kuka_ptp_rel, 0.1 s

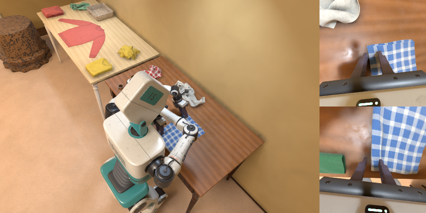R joints 84 -18 -99 79 -97 91 100, 335 133 804, 7 -14 -99, -3 -99 14, 40. L joints 75 38 -83 83 -96 62 42, 583 135 804, 22 -34 -91, -6 -94 33, 36. Torso joints 308. Base. Camera -231 -515 2118, 41 49 -77, 79 -61 3

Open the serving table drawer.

L: GRIP(36.2)
